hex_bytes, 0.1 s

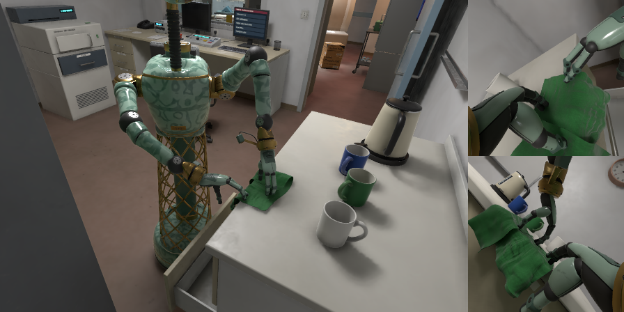R 28 573 617, 54 82 -16, 79 -57 -24, 81, tips 13 -11 103, 18 89 104, 4 82 107. L 131 548 659, 0 100 0, -27 0 96, 60, tips 13 -3 104, 18 -75 105, 4 -75 105. Camera 1440, 3 56 83, 100 -6 0

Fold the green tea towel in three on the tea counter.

7CC7A075980080080000480080080080080080080881B7FC7C17F48017FA7F57F24927F87E97FF80181180080180D802
